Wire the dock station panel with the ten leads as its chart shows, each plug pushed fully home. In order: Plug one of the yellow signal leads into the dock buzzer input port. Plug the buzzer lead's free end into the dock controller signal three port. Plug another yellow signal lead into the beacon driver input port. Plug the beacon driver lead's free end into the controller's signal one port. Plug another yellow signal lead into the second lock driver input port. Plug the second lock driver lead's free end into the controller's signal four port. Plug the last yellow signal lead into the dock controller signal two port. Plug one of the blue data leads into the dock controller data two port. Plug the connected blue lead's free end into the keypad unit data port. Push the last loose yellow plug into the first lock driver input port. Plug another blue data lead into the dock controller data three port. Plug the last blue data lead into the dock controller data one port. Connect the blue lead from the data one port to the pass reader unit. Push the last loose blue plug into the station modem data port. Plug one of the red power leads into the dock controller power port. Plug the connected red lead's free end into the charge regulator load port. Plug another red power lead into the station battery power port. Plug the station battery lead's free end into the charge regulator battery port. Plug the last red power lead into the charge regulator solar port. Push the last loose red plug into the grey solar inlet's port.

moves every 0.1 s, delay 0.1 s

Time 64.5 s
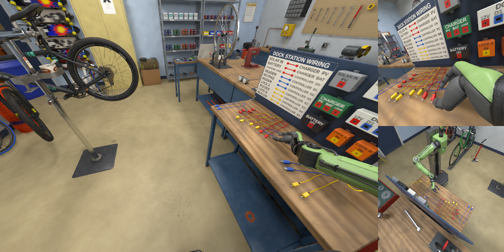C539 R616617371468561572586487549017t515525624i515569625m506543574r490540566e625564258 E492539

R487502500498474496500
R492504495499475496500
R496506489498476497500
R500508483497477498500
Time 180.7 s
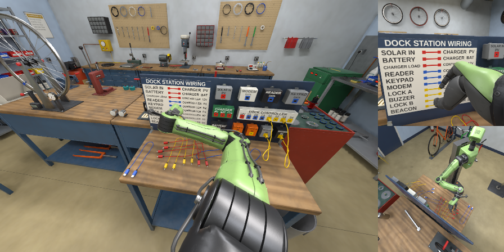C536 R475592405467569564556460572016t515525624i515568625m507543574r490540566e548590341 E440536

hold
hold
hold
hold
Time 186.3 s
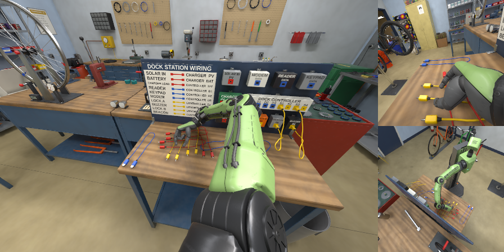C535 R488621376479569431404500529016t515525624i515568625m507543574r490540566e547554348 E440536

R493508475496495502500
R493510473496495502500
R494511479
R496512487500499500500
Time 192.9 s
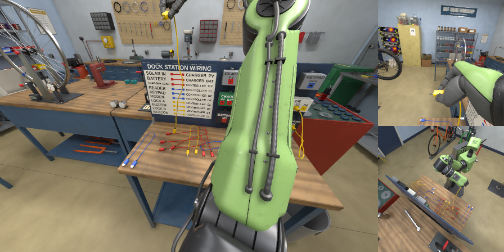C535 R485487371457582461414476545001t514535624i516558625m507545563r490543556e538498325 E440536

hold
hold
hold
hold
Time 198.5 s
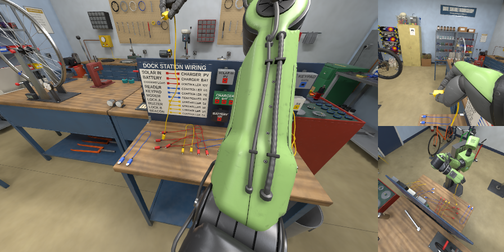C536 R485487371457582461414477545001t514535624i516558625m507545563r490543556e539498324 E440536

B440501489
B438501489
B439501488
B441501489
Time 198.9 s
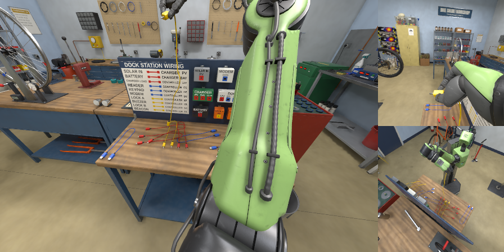C535 R485487371457582461414476545001t514535624i516558625m507545563r490543556e538498325 E440536

B448500491
B457500493
B468500493
B480500495
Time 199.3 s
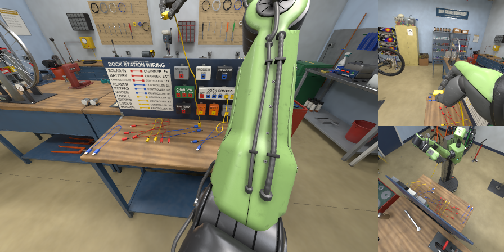C535 R485487371457581461414476545001t514535624i516558625m507545563r490543556e537498326 E440536

R497501501
hold
hold
hold
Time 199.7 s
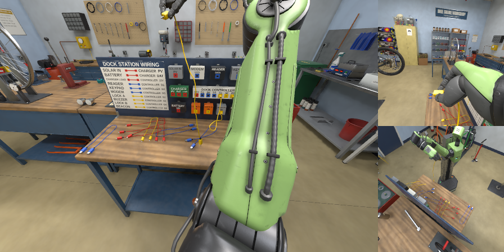C535 R485487371457581461414476545001t514535624i516558625m507545563r490543556e538498325 E440536

hold
hold
hold
hold
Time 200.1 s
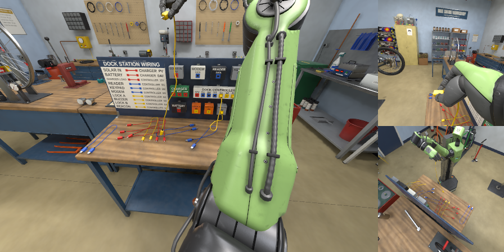C535 R485487371457581461414476545001t514535624i516558625m507545563r490543556e538498325 E440536

hold
hold
hold
hold
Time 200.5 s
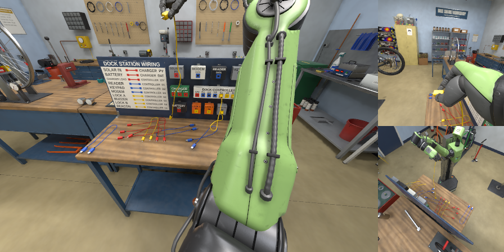C535 R485487371457582461414476545001t514535624i516558625m507545563r490543556e538498325 E440536

hold
hold
hold
hold
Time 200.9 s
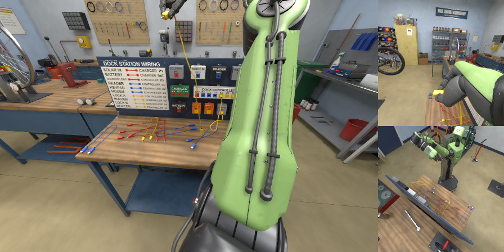C535 R485487371457582461414476545001t514535624i516558625m507545563r490543556e538498325 E440536

hold
hold
hold
R493499496501499499500
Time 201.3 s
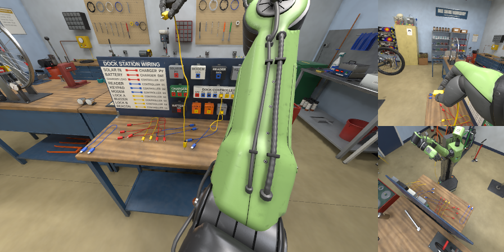C535 R485487371457582461414476545001t514535624i516558625m507545563r490543556e538498325 E440536

R486500493501499498500
R482504490500497495500
R482511489499495493500
R490522493495494492500
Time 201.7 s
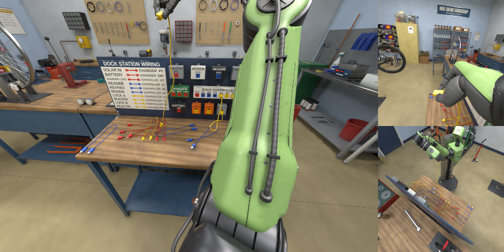C535 R480488369461583461412479543001t514535624i516558625m507545563r490543556e537497324 E440536

R499531498491493492500
R504534501491491493500
R505534502492491495500
R508531505492494499500
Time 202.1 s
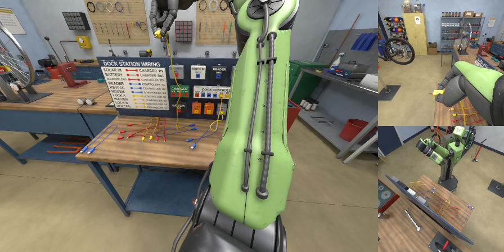C535 R479500366476582449406494534001t514535624i516558625m507545563r490543556e535499327 E440536

R511529511491497501500
R515525518491502502500
R517522523491505503500
R517521523492507503500
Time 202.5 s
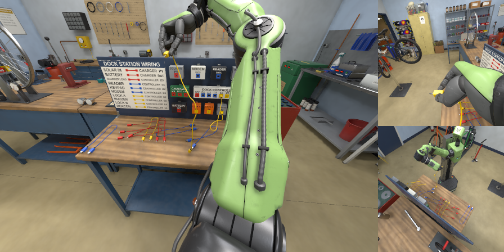C535 R484512371478575437405498530001t514535624i516558625m507545563r490543556e538508334 E440536

R516522522492507503500
R515523520493507503500
R515523519494506503500
R512518515495505502500
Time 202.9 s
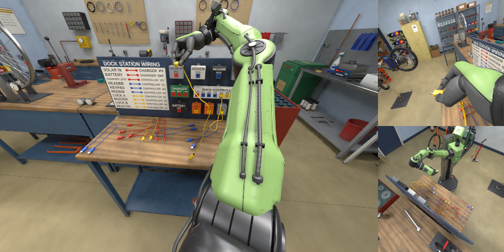C535 R490522380468565431409497540001t514535624i516558625m507545563r490543556e541517339 E440536

R508512509497504501500
R504506504499502501500
hold
hold
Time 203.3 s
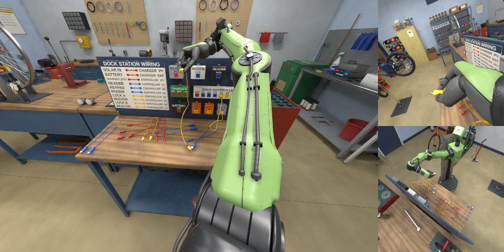C535 R494528385462560430411497546001t514535624i516558625m507545563r490543556e542522341 E440536

hold
hold
hold
R499499499
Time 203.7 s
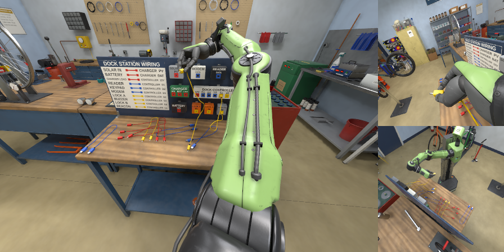C535 R494528385462560430411497546001t514535624i516558625m507545563r490543556e542522341 E440536

hold
hold
hold
hold
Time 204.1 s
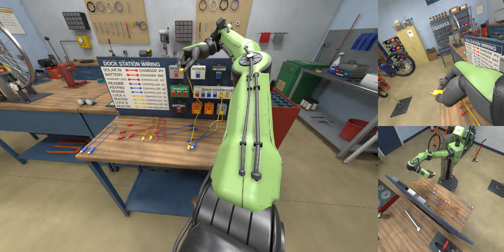C535 R494528385462560430411497546001t514535624i516558625m507545563r490543556e542522341 E440536

hold
hold
hold
hold
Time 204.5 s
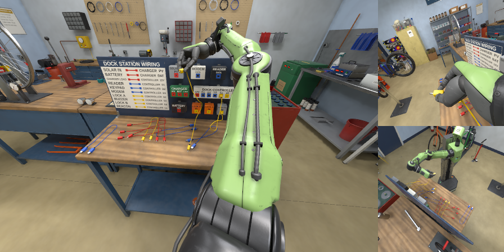C535 R494528385462560430411497546001t514535624i516558625m507545563r490543556e542522341 E440536

hold
hold
hold
hold
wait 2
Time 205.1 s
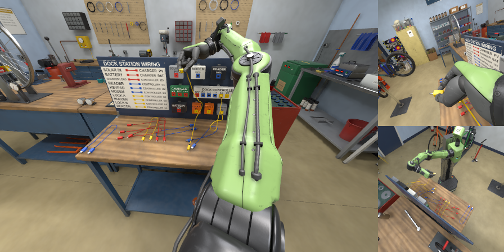C535 R494528385462560430411497546001t514535624i516558625m507545563r490543556e542522341 E440536

hold
hold
hold
hold
R492504507500504502500
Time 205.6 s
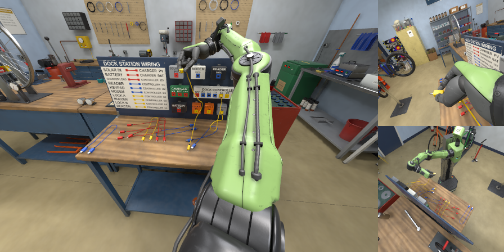C535 R494528385462560430411497546001t514535624i516558625m507545563r490543556e542522341 E440536

R483510516501508505500
R475516524503512507500
R470519531503516509500
R468520532503518510500
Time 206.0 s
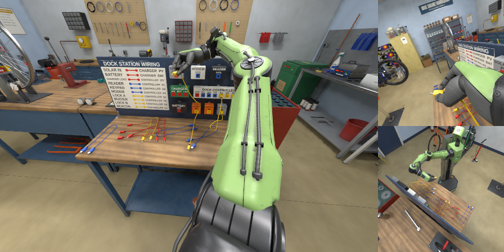C535 R485533393448558437419489557001t514535624i516558625m507545563r490543556e544525342 E440536

R469519531503518510500
R472517530503518509500
R474516529503518509500
R476516527503519509500
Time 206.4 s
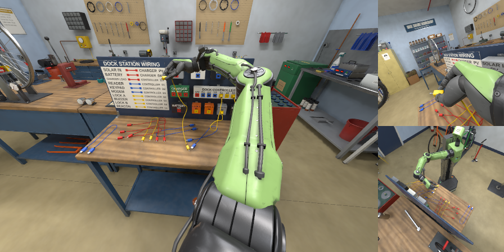C535 R471541407426551456438477575001t514535624i516558625m507545563r490543556e547531343 E440536

R478516525503519509500
R480515522502519508500
R483514520501519508500
R486513517501519508500
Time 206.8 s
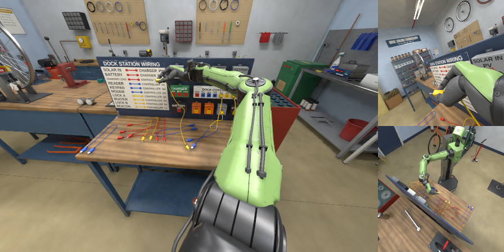C535 R462547418412542480465468588001t514535624i516558625m507545563r490543556e550539344 E440536

R488513514501519507500
R490513511501519506500
R493513508500519506500
R496512506499519506500
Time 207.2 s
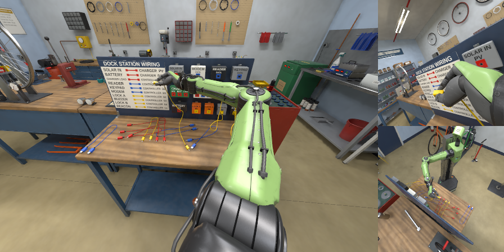C535 R457553424406533506494465593001t514535624i516558625m507545563r490543556e552546345 E440536

R500511504499519505500
R504511502499519505500
R508512501498520505500
R512513501497521504500
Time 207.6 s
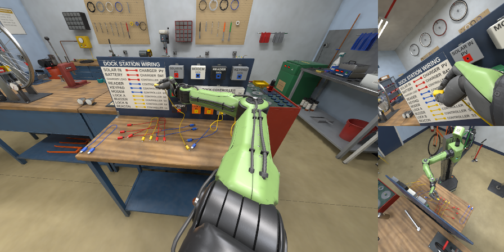C535 R457558427409526532524468592001t514535624i516558625m507545563r490543556e553554345 E440536

R517513500497521504500
R522513499496522504500
R526515499495523503500e499519499
R531517499495525503500e497527499
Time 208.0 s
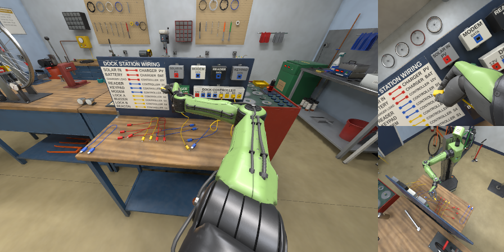C535 R466563428423523559554475580001t514536624i516558625m507545563r490543556e554561345 E440536

R536520500493526502500e496529499
R539522501492526501500e495525499
R542523500492526501500
R545525501492526501500
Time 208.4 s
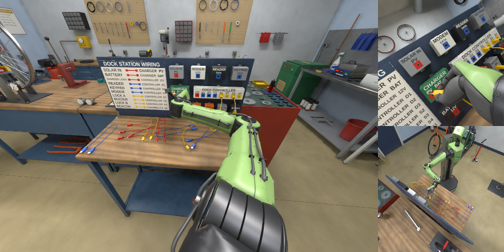C535 R483573429449529581581484557001t514536624i516558625m507545563r490543556e552573345 E440536

R547526502491526500500
R548528503490526499500
R549529503490525499500
R549530501489525499500
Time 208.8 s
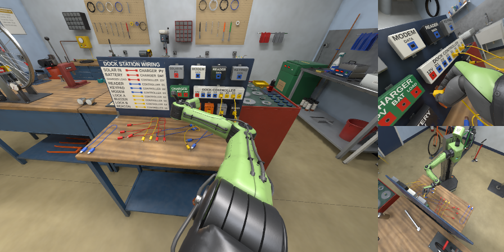C535 R504585430482541589597490524001t514536624i516558625m507545563r490543556e550580344 E440536

R548532498488525499500
R546534498487524500500
R543534500487521501500
R532527506490514502500
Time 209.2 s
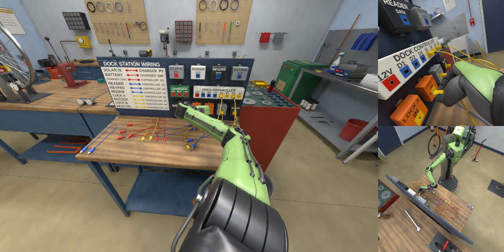C535 R525601430513557581599491491001t514536624i516558625m507545563r490543556e546586344 E440536

R520517510494507502500
R510508507497502501500
hold
hold
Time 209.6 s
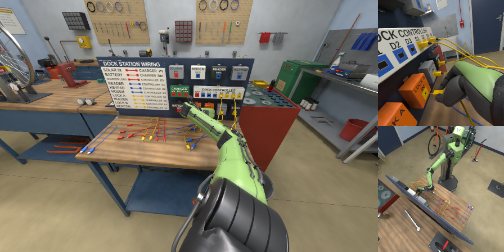C535 R533608433519564574598492482001t514536624i516558625m507545563r490543556e542588344 E440536

hold
hold
R501499503499499500500
R501499506497498500500
R501499506498499501500
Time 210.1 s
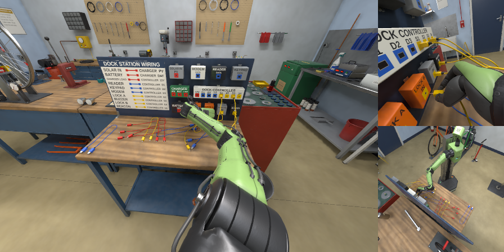C535 R533607433518565574598492483001t514536624i516558625m507545563r490543556e542588344 E440536

R500500505499500502500
R500500504500500502500
R501500504
R500499504501499501500
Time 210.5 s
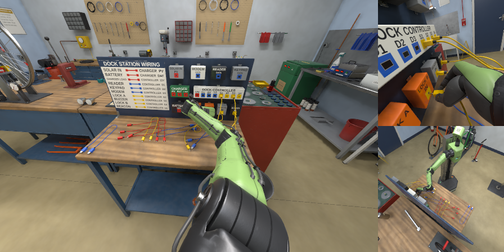C535 R533608436516567573599494484001t514536624i516558625m507545563r490543556e541588344 E440536

R500499503
R500500501500500501500
hold
hold
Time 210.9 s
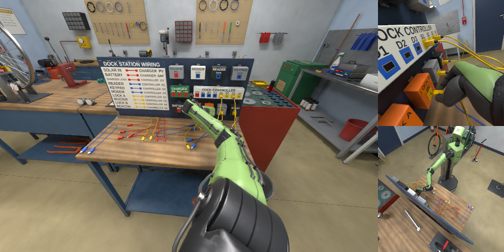C535 R533607437515567573599495484001t514536624i516558625m507545563r490543556e540588345 E440536

hold
R501500501500502502500t504531486i506469484
R501501501500505505500t505535482i508465480
R500501501501505506500t506536481i508464479
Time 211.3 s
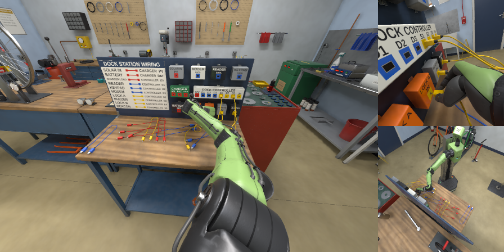C535 R533607437515567573598497483001t514536624i516558625m507545563r490543556e540588345 E440536

R500501502501504505500
R501500503500502504500
R501500504500501503500
R501501504500501503500
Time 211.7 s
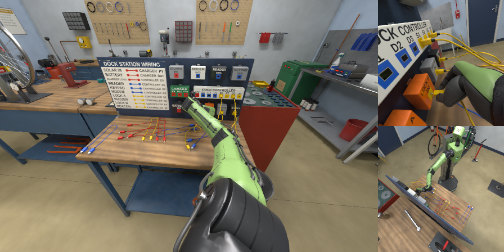C535 R533607438514568572597504477000t513536623i516558625m507545563r490543556e537588346 E440536

R501502505500501503500
R501502504500501502500
R500501504500500502500
hold
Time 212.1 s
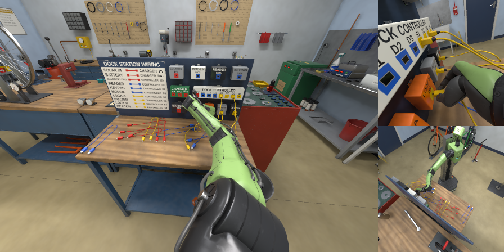C535 R534607439513568572596508475000t512537623i516558625m507545563r490543556e535587347 E440536

hold
hold
R501502503500502502500
R501502503500504505500
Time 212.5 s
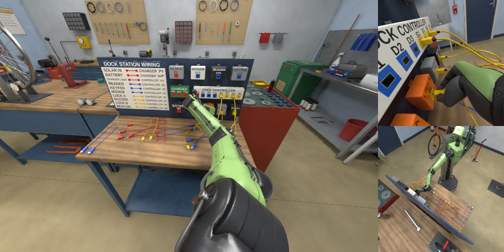C535 R534607439512568572596509475000t511537623i516558625m507545563r490543556e535587347 E440536

R501502504500504506500t510535482
R501502505500504506500
R501502506500503505500
R501503507501501504500
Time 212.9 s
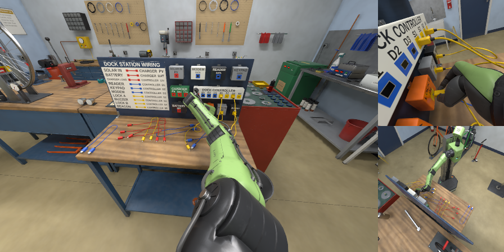C535 R534607440512569571593517468000t510537623i516558625m507545563r490543556e532586348 E440536

R501503508501501504500
R501503508t513534482i508464479
R500503506500500502500
hold
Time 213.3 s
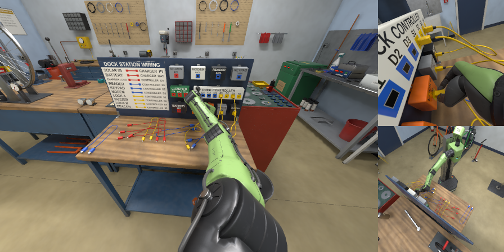C535 R534607441510570571591522466000t510537623i516558625m507545563r490543556e530585349 E440536

hold
R501502502500496495500t511527488i506472486
R501502499500493490500t504509497i502490496
R501501499500495493500t499500500i500501500
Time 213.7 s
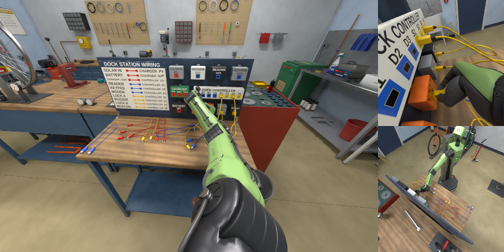C535 R534607441510570571592520467000t511537623i516558625m507545563r490543556e530585349 E440536

Rt499498500i500502500
R500500499500500499500t498498500i499503500
R499497497t499497500i499503500
R495487493501499497500t502493500i499506500m500498503r500498504
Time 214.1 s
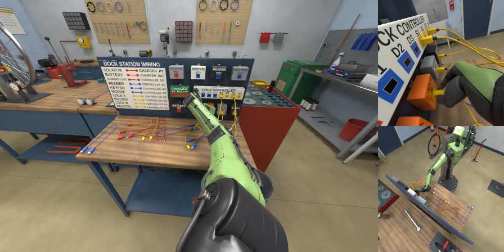C535 R534607440511569571595514471004t511534623i516561626m507545563r490543556e533586347 E440536

R487476488502496495500t504494501i500504500m500497505r500499505
R474468484504489491500m499499507r500499505
R462467482505480487500t502498501r500499505
R456475481505475486500m500500504r500499504
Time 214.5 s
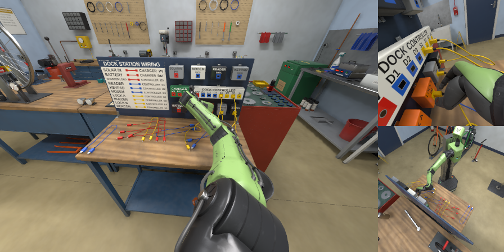C535 R528598435511565575598507479012t513528624i515567626m507542568r490542561e537586346 E440536

R453485482504473486500t501498500i500502500m500500502r500499504
R452494481503472487500t501498500m500500502r500499502
R452500480502472487500m500500502
R454503480502472487500m500501502
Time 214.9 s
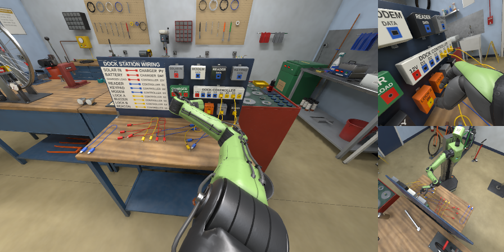C535 R507590427494560580597486518015t515526624i515568626m506543572r490541566e544586344 E440536

R456505481502472487500
R458507485502472487500m500501501
R460507490503472487500
R462507494503472488500
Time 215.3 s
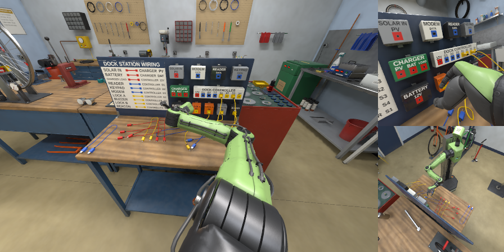C535 R488592419473560575577467554016t515525625i515569626m506543574r490540566e550584343 E440536

R463508495503472488500
R465510494503471488500
R467512494503471488500
R469513492502472488500
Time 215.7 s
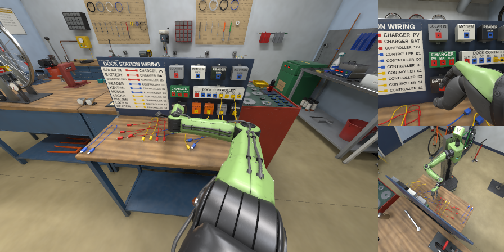C535 R472596415456564563541452578016t515525625i515569626m506544574r490540566e554576343 E440536

R471514490502472488500
R473516489501471488500
R477516487501471488500
R481516485500471488500
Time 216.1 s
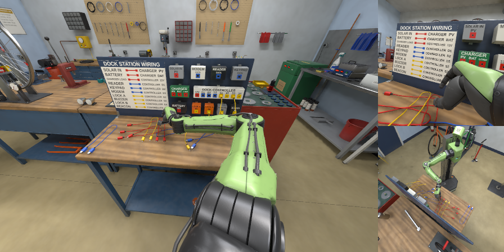C535 R459602410445571544496446584016t515525625i515569626m506544574r490540566e555568344 E440536

R484516483499471488500
R488516481498471489500
R492516479498472489500
R497515477497472489500
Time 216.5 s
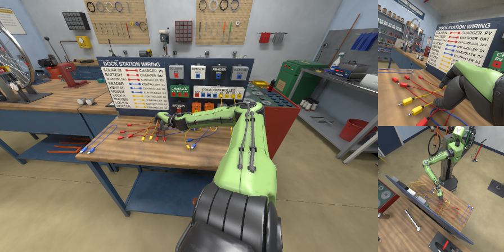C535 R452610401445581519452451573016t515525625i515569626m506544574r490540566e553558346 E440536

R501512475496471489500
R505510474495471489500
R510507474494472490500
R514504474493472490500
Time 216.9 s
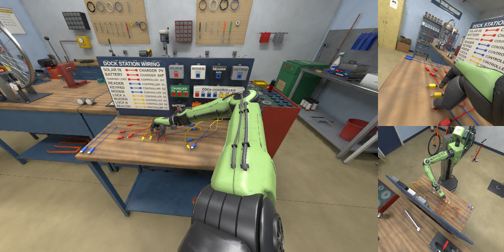C535 R453616390457590493419465546016t515525625i515569626m506544574r490540566e547548347 E440536

R517501473492472490500
R519496474491473490500
R522492475490473490500
R525487476489473490500
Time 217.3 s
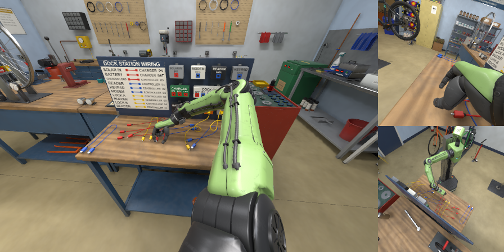C535 R461616377479593469402481511016t515525625i515569626m506544574r490540566e539541349 E440536

R526482477488473490500
R527476479487474489500
R526473481486475490500
R520476486489480492500
